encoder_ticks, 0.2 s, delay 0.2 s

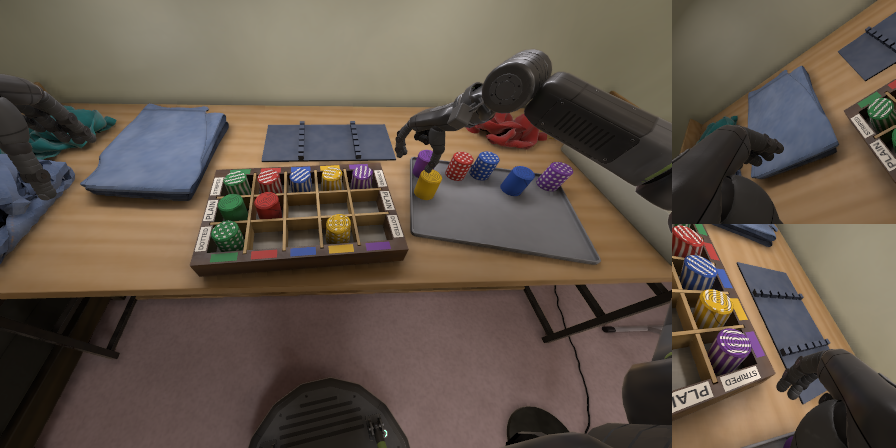R joints 100 63 -82 96 89 -61 3, 569 -292 114, 0 0 -100, 86 51 0, 57, tips 15 11 124, 24 83 125, 7 83 125, -10 40 66, -22 39 59. L joints 100 61 -57 113 75 -96 46, 497 284 237, 0 0 -100, -100 0 0, 96, tips 15 12 123, 21 -106 124, 4 -106 125, -13 -107 122, -28 -104 102. Torso joints 182. Base. Head -11 43. Camera 155 -16 466, 59 -14 -79, -19 -98 3
3187,2764,1110,3145,3059,1354,2084,57,15,11,124,24,83,125,7,83,125,-10,40,66,-22,39,59,3185,2745,1400,3333,2898,951,2571,96,15,12,123,21,-106,124,4,-106,125,-13,-107,122,-28,-104,102,182,0,0,2048,1919,2539

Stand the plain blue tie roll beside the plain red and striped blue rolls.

3168,2868,1133,3058,3154,1338,1899,58,15,11,124,24,83,125,7,83,125,-10,40,65,-21,39,59,3183,2744,1398,3333,2896,952,2571,96,15,12,123,21,-106,124,4,-106,125,-13,-107,122,-28,-104,102,183,0,0,2048,1920,2539
